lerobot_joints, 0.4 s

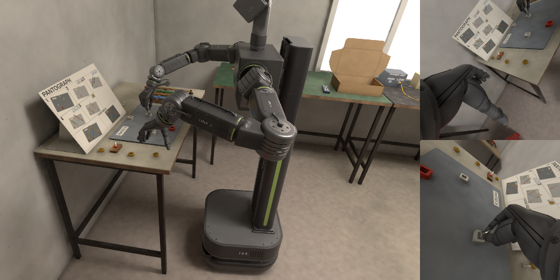R joints 77 49 -94 86 101 -42 -32, 562 -177 53, -1 0 -100, 49 87 -1, 0, tips 13 32 104, 13 47 105, 5 37 59, -8 34 53, -18 33 48. L joints 127 104 -121 124 91 -63 -8, 398 372 193, 0 0 -100, -87 50 0, 81, tips 13 10 103, 18 -89 104, 3 -90 105, -11 -90 102, -24 -88 86. Torso joints 666. Base. Camera 216 1159 699, 0 -85 -52, -100 -4 6
{"right_j1.pos": 76.5, "right_j2.pos": 48.6, "right_j3.pos": -94.5, "right_j4.pos": 86.2, "right_j5.pos": 101.1, "right_j6.pos": -41.9, "right_j7.pos": -32.1, "right_grip.pos": 0, "right_thumb_x.pos": 12.5, "right_thumb_y.pos": 32.2, "right_thumb_z.pos": 104.1, "right_index_x.pos": 13.5, "right_index_y.pos": 47.4, "right_index_z.pos": 105.1, "right_middle_x.pos": 5.0, "right_middle_y.pos": 36.9, "right_middle_z.pos": 59.3, "right_ring_x.pos": -8.3, "right_ring_y.pos": 34.0, "right_ring_z.pos": 52.8, "right_little_x.pos": -17.5, "right_little_y.pos": 32.9, "right_little_z.pos": 48.0, "left_j1.pos": 127.5, "left_j2.pos": 103.6, "left_j3.pos": -120.9, "left_j4.pos": 124.2, "left_j5.pos": 91.3, "left_j6.pos": -62.6, "left_j7.pos": -8.0, "left_grip.pos": 100, "left_thumb_x.pos": 12.6, "left_thumb_y.pos": 10.3, "left_thumb_z.pos": 103.3, "left_index_x.pos": 17.7, "left_index_y.pos": -89.1, "left_index_z.pos": 104.2, "left_middle_x.pos": 3.4, "left_middle_y.pos": -89.6, "left_middle_z.pos": 105.2, "left_ring_x.pos": -10.5, "left_ring_y.pos": -90.1, "left_ring_z.pos": 102.1, "left_little_x.pos": -23.7, "left_little_y.pos": -87.9, "left_little_z.pos": 85.7, "t1.pos": 665.5, "forward.pos": 0.0, "left.pos": 0.0, "turn_left.pos": 0.0}

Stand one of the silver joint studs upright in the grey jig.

{"right_j1.pos": 75.3, "right_j2.pos": 48.1, "right_j3.pos": -93.9, "right_j4.pos": 85.0, "right_j5.pos": 102.2, "right_j6.pos": -41.5, "right_j7.pos": -34.7, "right_grip.pos": 0, "right_thumb_x.pos": 12.6, "right_thumb_y.pos": 34.7, "right_thumb_z.pos": 103.3, "right_index_x.pos": 13.4, "right_index_y.pos": 44.9, "right_index_z.pos": 104.3, "right_middle_x.pos": 5.0, "right_middle_y.pos": 36.7, "right_middle_z.pos": 59.1, "right_ring_x.pos": -8.4, "right_ring_y.pos": 34.1, "right_ring_z.pos": 53.1, "right_little_x.pos": -18.1, "right_little_y.pos": 32.8, "right_little_z.pos": 48.5, "left_j1.pos": 127.5, "left_j2.pos": 103.6, "left_j3.pos": -120.9, "left_j4.pos": 124.2, "left_j5.pos": 91.3, "left_j6.pos": -62.6, "left_j7.pos": -8.0, "left_grip.pos": 100, "left_thumb_x.pos": 12.6, "left_thumb_y.pos": 10.3, "left_thumb_z.pos": 103.3, "left_index_x.pos": 17.7, "left_index_y.pos": -89.1, "left_index_z.pos": 104.2, "left_middle_x.pos": 3.4, "left_middle_y.pos": -89.6, "left_middle_z.pos": 105.2, "left_ring_x.pos": -10.5, "left_ring_y.pos": -90.1, "left_ring_z.pos": 102.1, "left_little_x.pos": -23.7, "left_little_y.pos": -87.9, "left_little_z.pos": 85.7, "t1.pos": 665.5, "forward.pos": 0.0, "left.pos": 0.0, "turn_left.pos": 0.0}
